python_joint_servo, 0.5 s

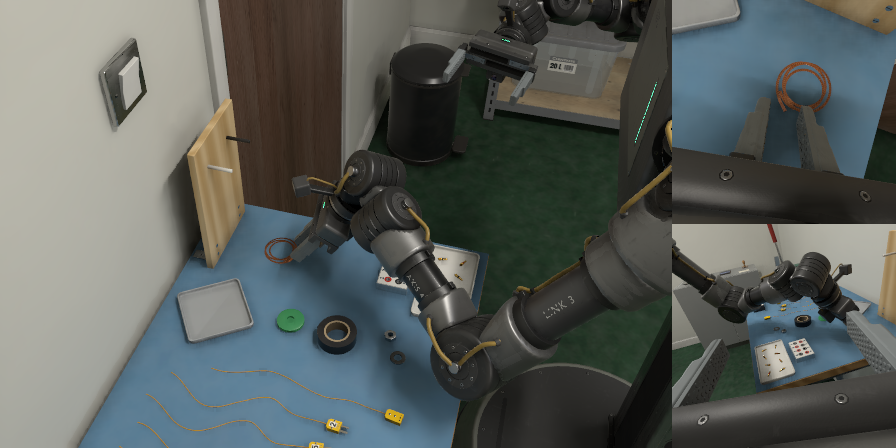R joints -5 52 -2 136 -41 19 -127, 356 -171 231, 23 97 -7, 97 -23 5, 110. L joints 29 8 -39 99 -19 -93 -115, 595 100 37, 57 8 -82, 14 -99 0, 26. Torso joints 744. Camera 296 912 946, 20 -68 -70, -96 -28 0
right.servo_j([-0.079, 0.916, -0.041, 2.381, -0.717, 0.327, -2.210])
right.gripper.move(0.110)
left.servo_j([0.509, 0.141, -0.678, 1.725, -0.329, -1.618, -2.013])
left.gripper.move(0.026)
torso.move(0.744)

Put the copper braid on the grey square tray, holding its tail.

left.servo_j([0.527, 0.156, -0.705, 1.658, -0.325, -1.550, -1.990])
